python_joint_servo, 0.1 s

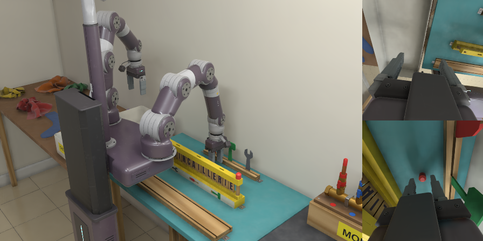R joints -12 44 29 89 1 18 -79, 444 -102 886, 0 1 -100, 100 0 0, 41. L joints 30 4 13 115 0 48 -30, 333 348 1150, 0 0 -100, 0 -100 0, 94. Torso joints 805. Base. Camera -705 -1256 1860, 58 70 -42, 76 -64 -2
right.servo_j([-0.218, 0.767, 0.505, 1.548, 0.017, 0.314, -1.373])
right.gripper.move(0.041)
left.servo_j([0.529, 0.067, 0.229, 2.005, 0.002, 0.842, -0.531])
left.gripper.move(0.094)
torso.move(0.805)
base.move(0.000, 0.000, 0.000)

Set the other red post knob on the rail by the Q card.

right.servo_j([-0.216, 0.790, 0.507, 1.532, 0.018, 0.305, -1.376])
